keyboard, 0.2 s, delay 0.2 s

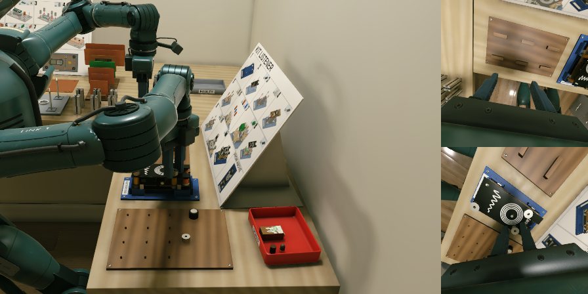R -68 521 886, 0 100 1, 61 -1 79, 24. L -169 453 1123, 0 100 0, 8 0 -100, 68. Base. Camera 584, 3 46 89, 100 -7 0

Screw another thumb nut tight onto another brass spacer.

R> d1 q26 x4
